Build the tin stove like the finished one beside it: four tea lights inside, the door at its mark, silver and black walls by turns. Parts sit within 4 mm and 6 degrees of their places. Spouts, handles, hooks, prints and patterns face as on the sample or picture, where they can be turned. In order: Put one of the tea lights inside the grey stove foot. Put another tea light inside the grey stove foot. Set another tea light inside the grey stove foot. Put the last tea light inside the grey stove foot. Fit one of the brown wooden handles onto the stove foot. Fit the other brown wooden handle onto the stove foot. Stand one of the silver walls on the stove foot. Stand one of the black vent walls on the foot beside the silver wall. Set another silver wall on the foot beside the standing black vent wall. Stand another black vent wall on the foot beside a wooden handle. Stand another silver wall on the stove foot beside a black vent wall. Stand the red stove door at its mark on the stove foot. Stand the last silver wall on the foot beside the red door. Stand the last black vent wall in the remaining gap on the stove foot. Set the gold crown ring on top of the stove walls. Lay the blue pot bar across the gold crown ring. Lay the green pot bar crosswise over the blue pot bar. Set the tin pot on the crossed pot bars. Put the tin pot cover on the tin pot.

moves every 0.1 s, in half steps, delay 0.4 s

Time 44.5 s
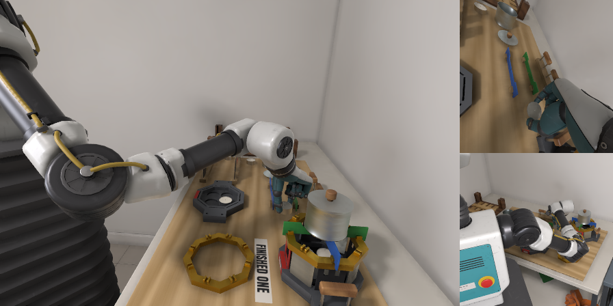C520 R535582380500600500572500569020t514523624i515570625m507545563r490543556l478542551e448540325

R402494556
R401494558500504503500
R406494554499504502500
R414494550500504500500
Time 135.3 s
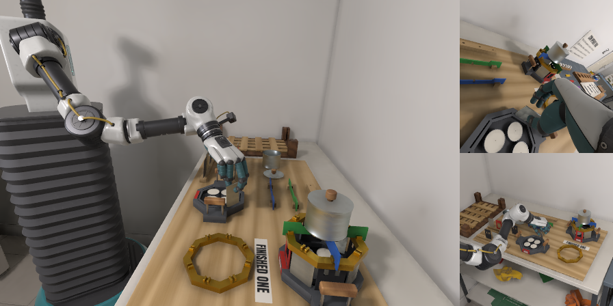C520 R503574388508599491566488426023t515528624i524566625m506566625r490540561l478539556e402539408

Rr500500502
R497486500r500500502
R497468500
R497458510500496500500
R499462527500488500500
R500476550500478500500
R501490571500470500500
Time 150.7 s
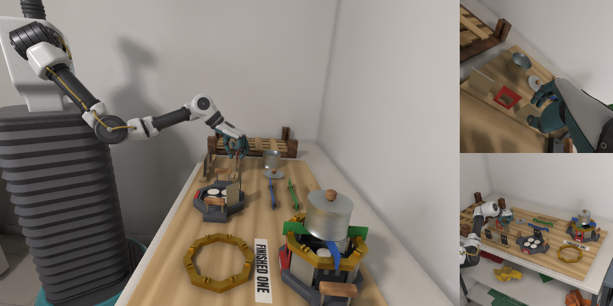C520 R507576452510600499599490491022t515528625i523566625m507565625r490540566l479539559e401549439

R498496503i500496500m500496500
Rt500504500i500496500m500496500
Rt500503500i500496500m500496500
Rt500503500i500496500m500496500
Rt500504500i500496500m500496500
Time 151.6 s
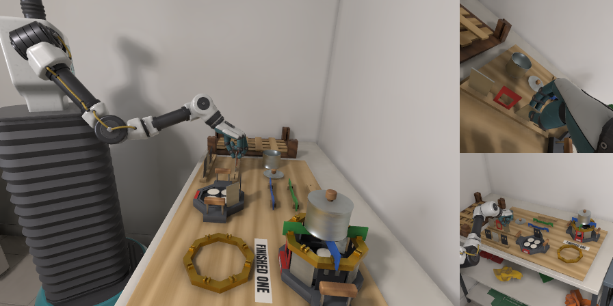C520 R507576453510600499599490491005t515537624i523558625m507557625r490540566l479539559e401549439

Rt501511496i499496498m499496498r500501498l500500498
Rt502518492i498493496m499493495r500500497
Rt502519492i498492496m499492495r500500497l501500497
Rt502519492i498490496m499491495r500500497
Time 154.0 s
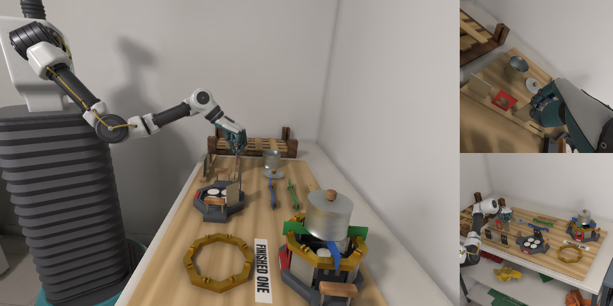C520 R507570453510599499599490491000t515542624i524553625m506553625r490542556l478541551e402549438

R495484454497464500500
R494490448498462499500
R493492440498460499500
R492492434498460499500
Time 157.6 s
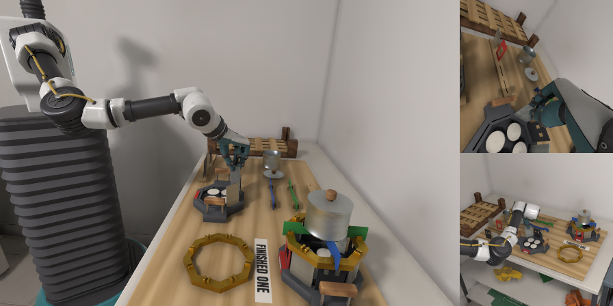C520 R504570412511599504577489563000t515541624i524552625m506553625r490543556l478541551e402526393

hold
R499498502500500503500
R499492502
hold
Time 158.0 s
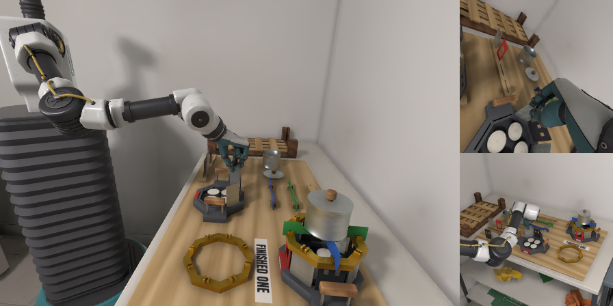C520 R504571412511599504577489563000t515541624i524552625m506553625r490543556l478541551e401526393

hold
R498494503
hold
hold
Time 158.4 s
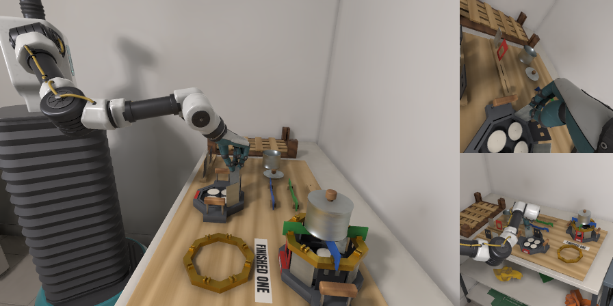C520 R504571412510599505577489563000t515541624i524552625m506553625r490543556l478541551e402526393

R497500498i497489495m500492496
R495504496
R495504496
hold
R497498500
hold
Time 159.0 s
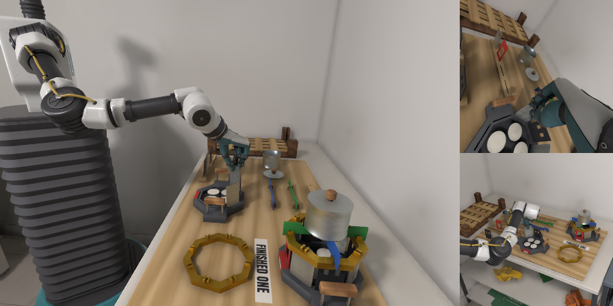C520 R504571412510599505577490563000t515541624i523552625m507553625r490543556l478541551e402526393

hold
R500502500500502503500
R503510500501502506500
R504514501502502507500
R503512502502502507500
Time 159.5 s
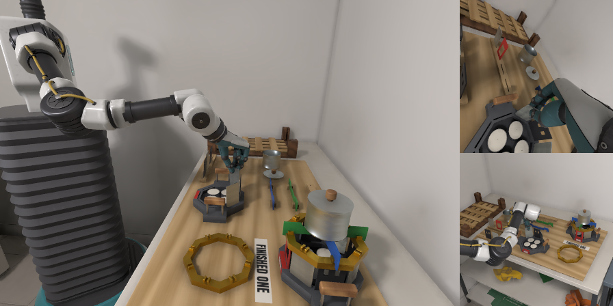C520 R504572411510599505577489563000t515541624i523552625m507553625r490543556l478541551e402526393

R500508503
R499500502499502502500
hold
hold
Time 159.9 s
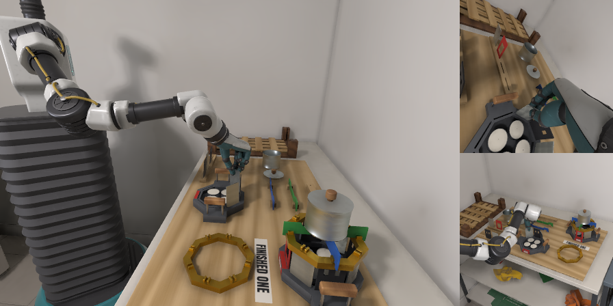C520 R505574411507600505578491562000t515541624i523552625m507553625r490543556l478541551e404527396

R496498502
hold
hold
Rt502510497i499495498m499496499
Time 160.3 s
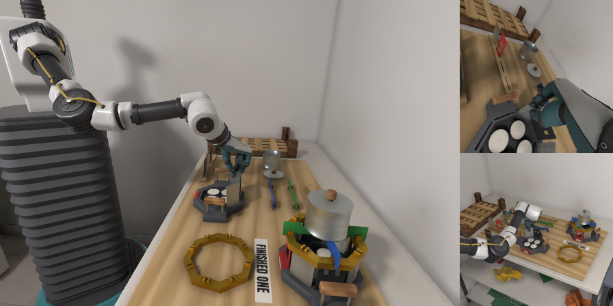C520 R505575411505600505579493561000t515541624i523552625m507553625r490543556l478541551e405527398

Rt501500500i500499500m500499500
Rt500498500i500502500m500502500
Rt500496500i500504500m500504500
Rt500490500i501511500m500511500r500499502l500499501
Rt500489500i500512500m500510500r500498504l500498505
Rt500493500i500508500r500499503l500499504
Rr500499507
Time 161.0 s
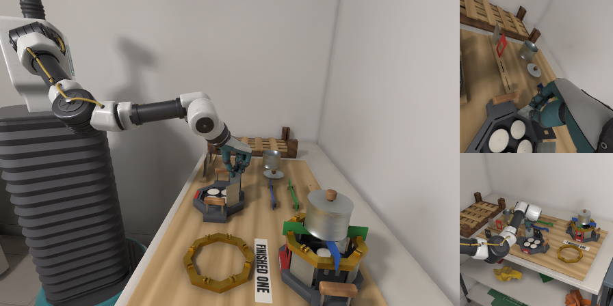C520 R505575411505600505579493561000t515539625i524553625m507554625r490543556l478541551e405527398

Rr500499505l501500502
Rm499500500r500499505
Rl500500502
Rl500500502
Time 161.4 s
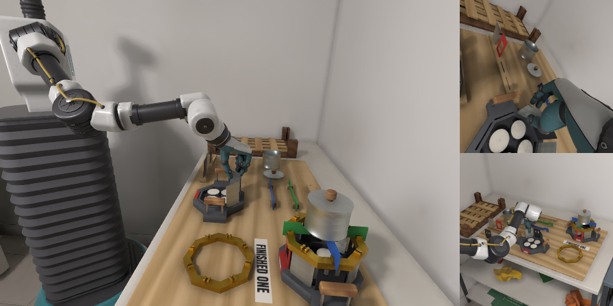C520 R505575411505600505579493561021t515529625i524565625m507565625r490541560l478540555e405527398

hold
Rl500500502
R497484500
R496464502
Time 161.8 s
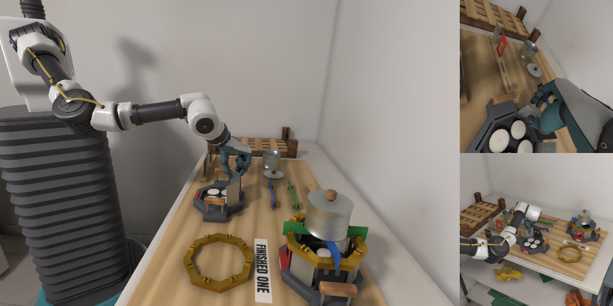C520 R505575411505600505579493561022t515528625i524565625m506565625r490540566l479540557e405527398

R493452510500504500500l501499501
R487456528500510500500
R475472556500518500500
R462486587498528499500
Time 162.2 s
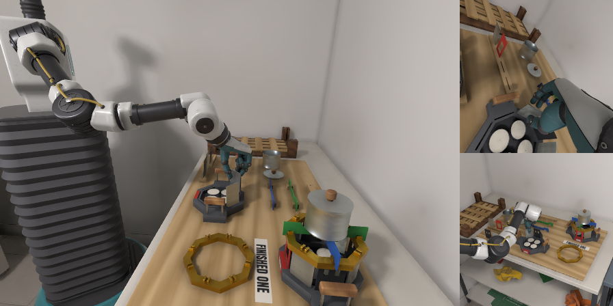C520 R505575411505600505579493561022t515528625i524565625m506565625r490540566l478540559e405527397

R453494608500536497500
R450496618501540498500
R450498618501542498500
R452498616501542498500
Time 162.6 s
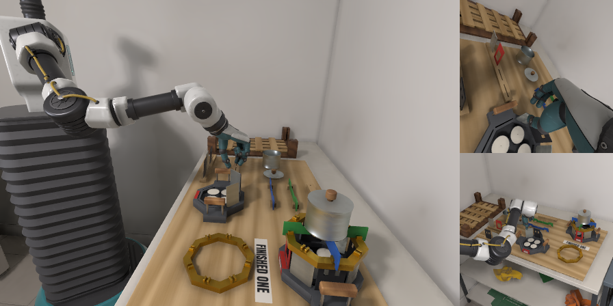C520 R503567416505600505583493556022t515528625i524565625m506565625r490540566l479539560e402527394

R454498613500542497500
R454496613498540499500
R455496609498540499500
R459496600498538499500
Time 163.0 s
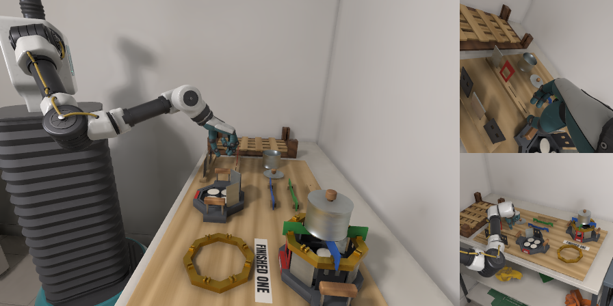C520 R494567437507600503594492533022t515528625i524565625m506565625r490540566l479539560e394540401

R466506577498530499500
R474522553497518500500
R487536528
R494544511500502500500
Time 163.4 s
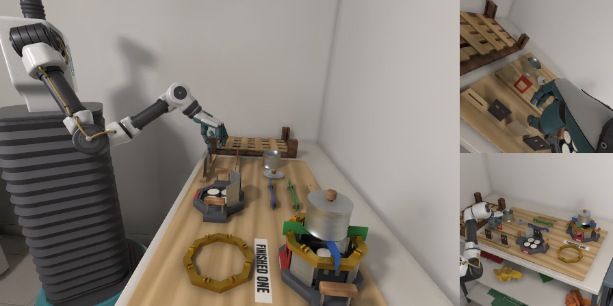C520 R485567459509600501599490506022t515528625i524565625m506565625r490540566l479539560e389556432

R497536500
R497520500
hold
hold
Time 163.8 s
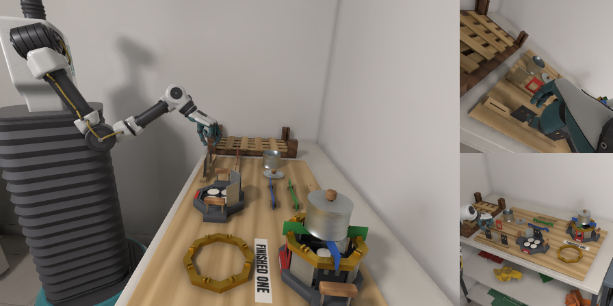C520 R481571470510600499599490492022t515528625i524565625m506565625r490540566l479539560e383560451

hold
Rt500506500i500496500m500495500
R500496500
Rt500506500i500495500m500495500
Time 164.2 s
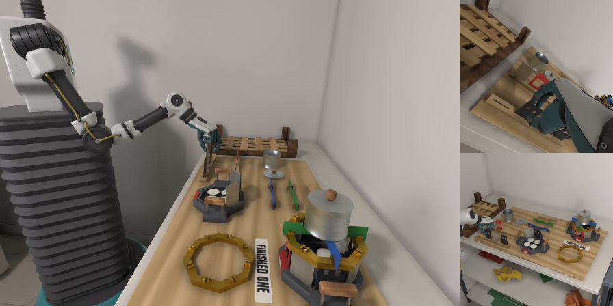C520 R481576470510600499599490491022t515528625i524565625m506565625r490540566l479539560e381561450

R500496500t500505500i500495500m500495500
Rt500505500i500495500m500495500
Rt500505500i500495500m500495500
Rt500505500i500495500m500495500
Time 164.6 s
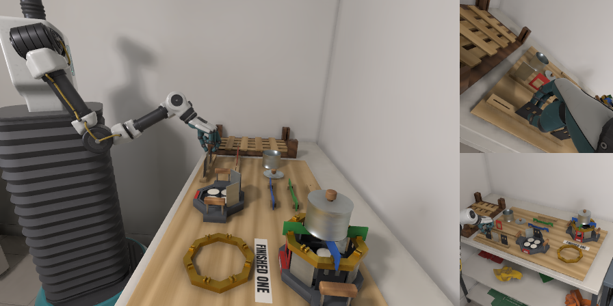C520 R481576470510600499599490491015t515532625i524562625m506562625r490540566l479539560e381561450

Rt500505500i500495500m500495500
Rt500504498i500498499m500499499
Rt501512495i499496498m500496497r500500498l500501498
Rt502519492i498493496m500493495r500500497l500500497
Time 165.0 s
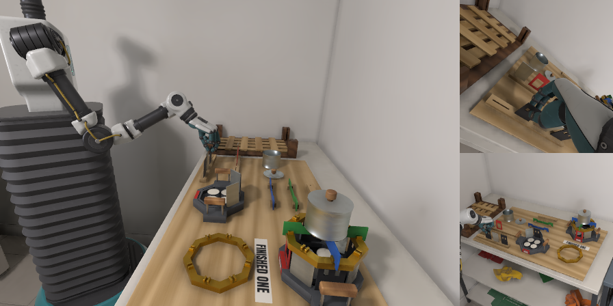C520 R481576470510600499599490491003t515538625i524556625m506556625r490540566l479539560e381560450

Rt502520491i497491496m499491495r500500497l501500497
R497492500t502519492r500500497l501500497
R497486500r500500497
R499480502r500500497l500500498
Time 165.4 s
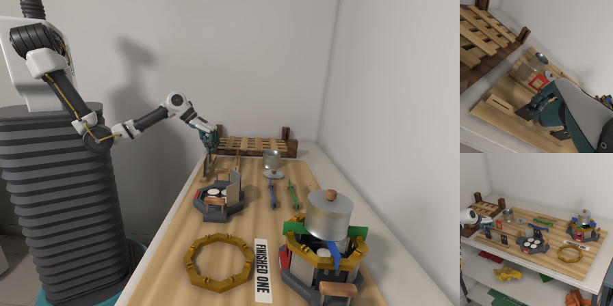C520 R481576470510600499599490491000t515541624i524554625m506554625r490540566l479539559e381560450

R499476502r500500497l500500498
R499468502
R497458500r500501497l500501498
R496446502
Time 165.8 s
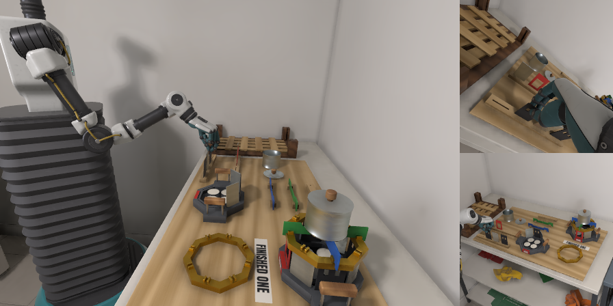C520 R481575470510600499599490491000t515542624i523554625m505554625r490540562l479539556e381560450

R496438502
R499428502r499501499l500501499
R499422502
R497430500
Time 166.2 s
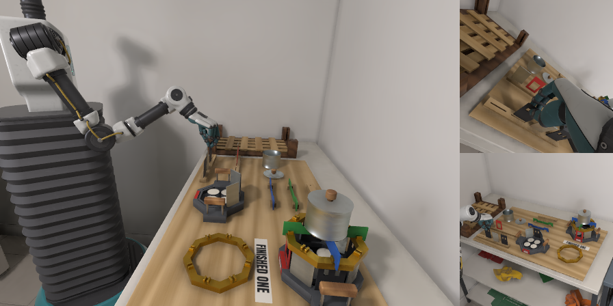C520 R481570470510600500599490491000t515542624i523554625m505554625r491540559l479540553e383560451

R497446500t502518493r500502499l500501499
R497470500
R497486500
hold
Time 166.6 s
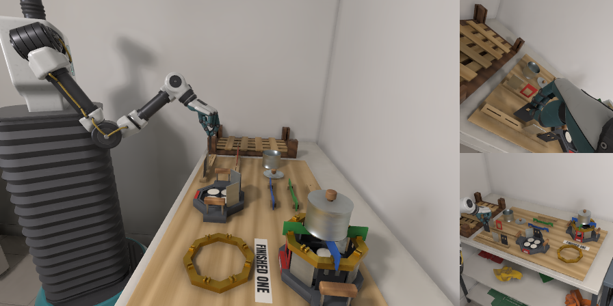C520 R481557470510600500599490491000t515542624i523554625m505554625r490541557l478541552e389557453

hold
B501502495
B504506482
B509511464
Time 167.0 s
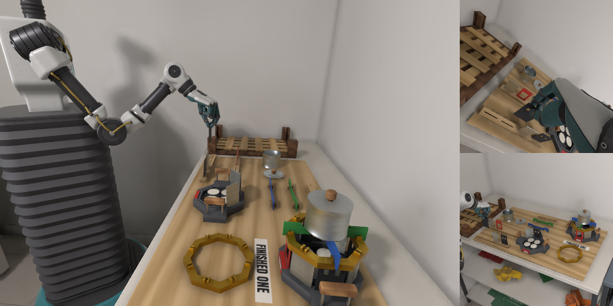C520 R481551470510600499599490491000t515542624i523554625m505554625r490543556l478542551e392555455

B513515448
B515518439
R501498506 B515519439
B513517445
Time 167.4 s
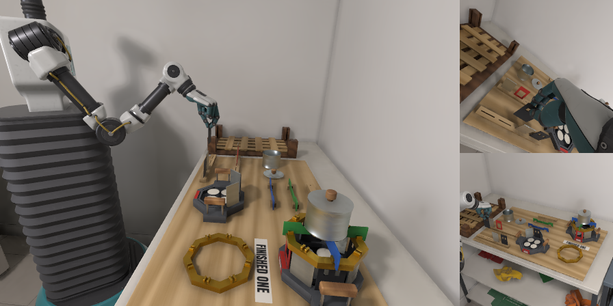C520 R480551465510600499599490486000t515542624i523554625m505554625r490543556l478542551e391555455

B510513457
B505507476
hold
hold
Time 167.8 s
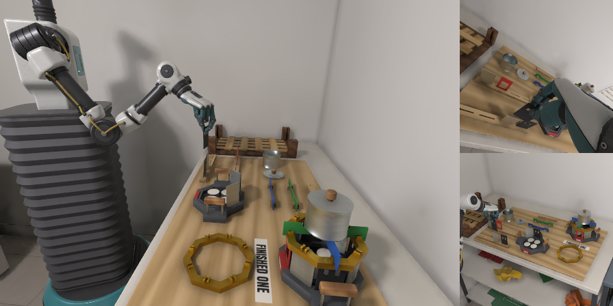C520 R478551450509600497595490470000t515542624i523554625m505554625r490543556l478542551e388555453

hold
hold
hold
hold
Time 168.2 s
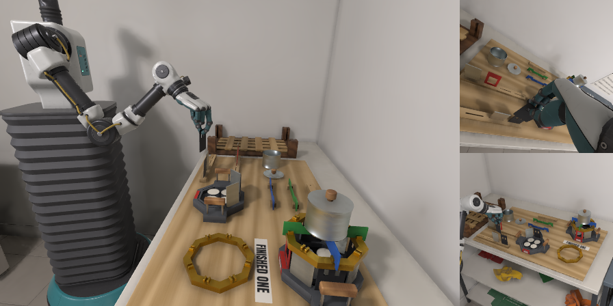C520 R476551445509600497593490466000t515542624i523554625m505554625r490543556l478542551e387555452

hold
hold
hold
R501498496500508500500
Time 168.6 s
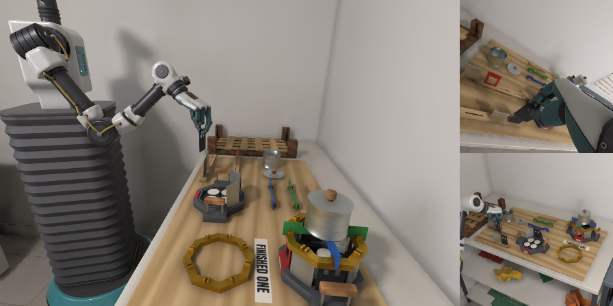C520 R476551445509600497593490466000t515542624i523554625m505554625r490543556l478542551e387555453

R507498490500516500500
R512500484499526502500
R515500477499534502500
R519502472499540502500
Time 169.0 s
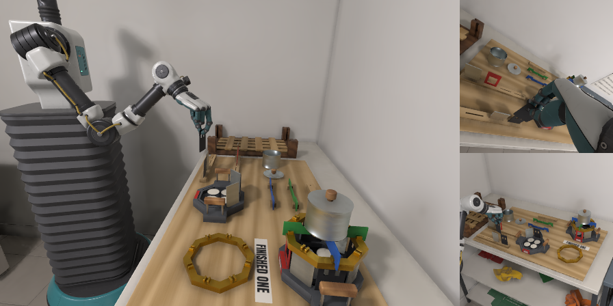C520 R476551445509600497593490465000t515542624i523554625m505554625r490543556l478542551e387555453

R520502470497540500500
R520502470497540500500
R519502472497542500500
R519502472499542502500
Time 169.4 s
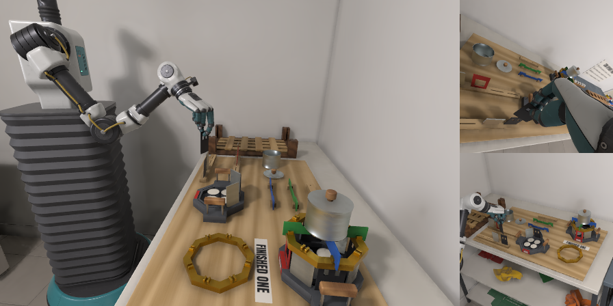C520 R479552441507600495585491449000t515542624i523554625m505554625r490543556l478542551e390553454

R519502472499540502500
R519502469499540502500
R519502469497540500500
R519500469497542500500
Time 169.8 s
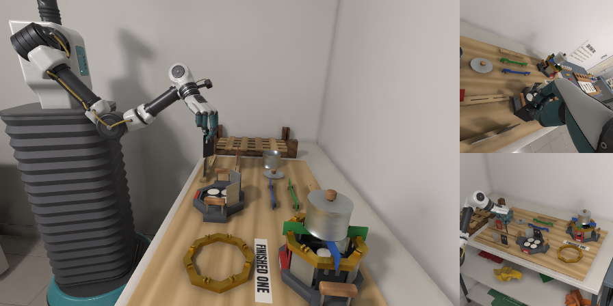C520 R483553435505600492568491427000t515542624i523554625m505554625r490543556l478542551e395549455

R520502470499542502500
R520502470500540500500
R520502470500540500500
R519502472499540502500
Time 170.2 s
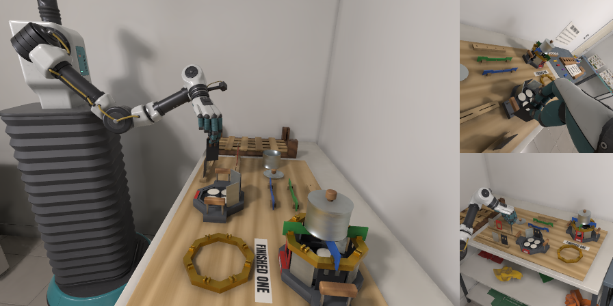C520 R487554428501600491546491412000t515542624i523554625m505554625r490543556l478542551e402543455

R519500472499540502500
R515502477499540502500
R510506480499538502500
R507530485499526502500
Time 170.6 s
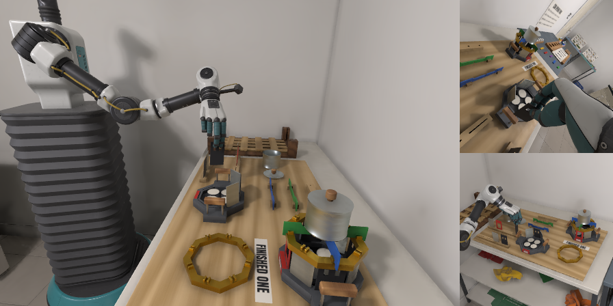C520 R492555422498600491520491402000t515542624i523554625m505554625r490543556l478542551e409535455

R505554486
R500562493
R500550497
R499526502500500497500
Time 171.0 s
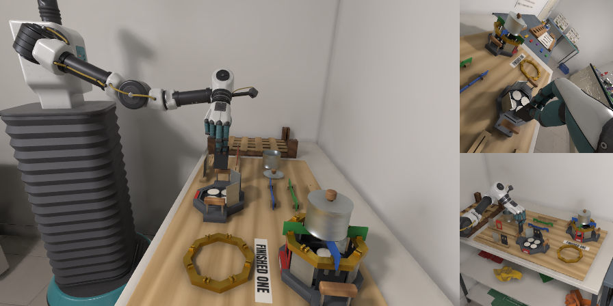C520 R495557417494599491494491401000t515542624i523554625m505554625r490543556l478542551e418522455

hold
Rt501517493i499491497
hold
hold
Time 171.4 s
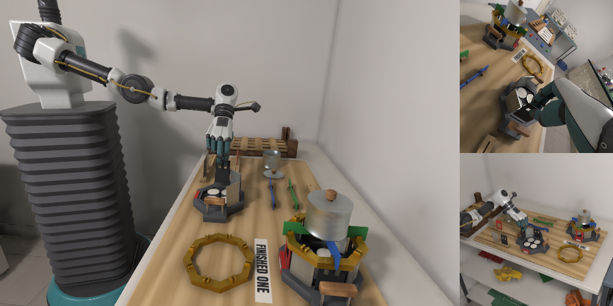C520 R496569416494599491492490401000t515542624i523554625m505554625r490543556l478542551e421516455

hold
R494496501
hold
R494494501
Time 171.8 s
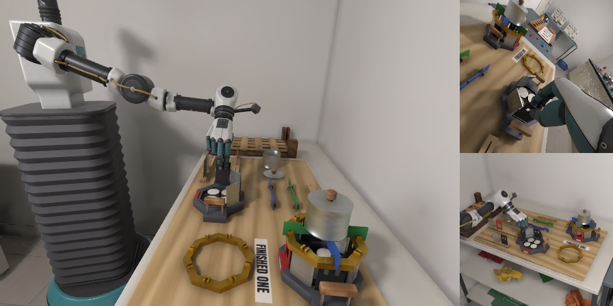C520 R496569416494599491492490401000t515542624i524554625m505554625r490543556l478542551e420517455

hold
hold
hold
R495502504497498498500
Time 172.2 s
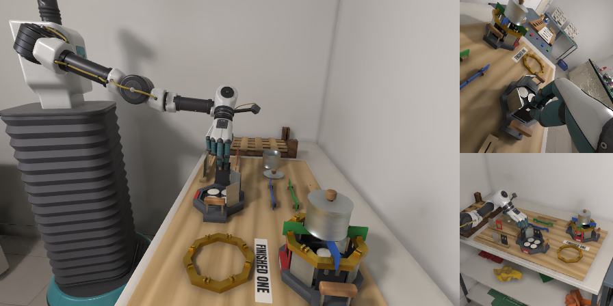C520 R496569416494599491492490401000t515542624i524554625m505554625r490543556l478542551e420517455

R494506508494498495500
R494506508
hold
hold
R498502503
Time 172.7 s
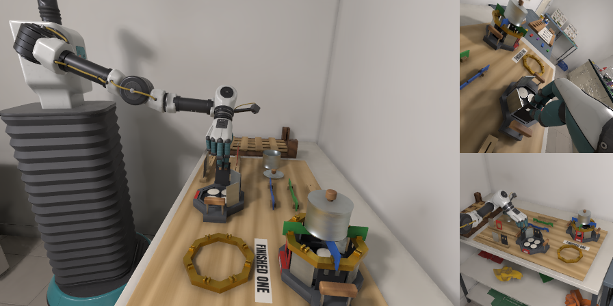C520 R496569416495599490492489401000t515542624i524554625m505554625r490543556l478542551e420518455

R498508506
hold
R496504505
hold
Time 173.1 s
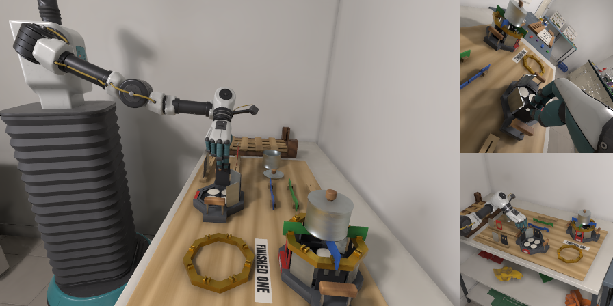C520 R496570416496599488492488401000t515542624i524554625m505554625r490543556l478542551e419520455

hold
R497498500
R496492499501500498500
hold
